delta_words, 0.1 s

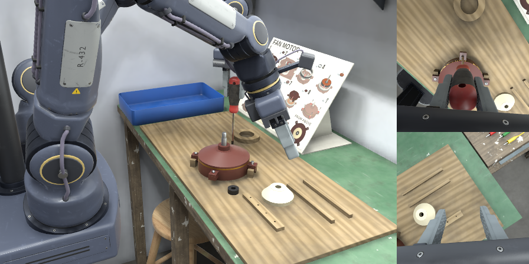R 173 344 711, 44 90 -3, -8 1 -100, 52. L 96 361 1072, -1 100 0, 93 1 -37, 33. Base. Camera 568, 0 41 91, 100 0 0

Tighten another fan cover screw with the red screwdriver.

R right 0 tipaway 0 L down 3 away 1 cw 31 close 32 B500500500
